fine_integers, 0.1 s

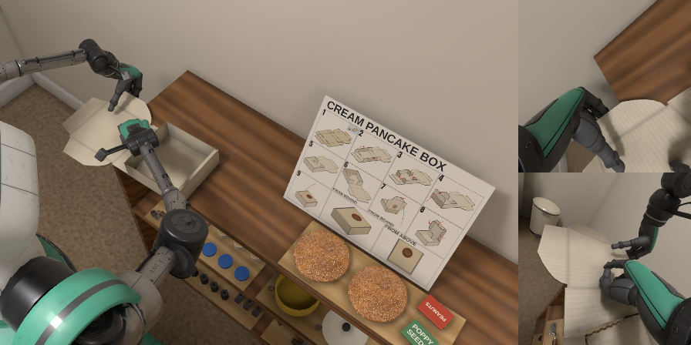R 513 254 759, 7 16 -98, 46 87 17, 0, tips 33 78 95, 29 110 122, 5 40 64, -10 37 58, -22 38 55. L 630 380 774, -21 0 -98, -98 -1 21, 65, tips 14 27 116, 21 -50 123, 4 -54 125, -13 -56 121, -28 -99 105. Base. Camera 13 -578 1948, 45 35 -82, 61 -79 0
51291,25385,75907,7418,30060,2654,0,3313,7786,9478,2892,10961,12180,541,4042,6397,-1022,3724,5824,-2229,3755,5461,63004,37994,77413,21183,-21071,-2245,6457,1364,2737,11615,2123,-5018,12339,416,-5423,12512,-1257,-5601,12147,-2799,-9914,10512,0,0,0

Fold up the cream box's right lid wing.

51458,24927,74963,7615,30074,2024,0,3285,7799,9487,2492,10161,12380,552,3958,6473,-1028,3731,5818,-2188,3768,5534,62176,37908,78750,21482,-21370,-1664,6245,1368,2755,11606,2065,-4505,12123,415,-5407,12504,-1261,-5597,12149,-2803,-9946,10516,5,2,0
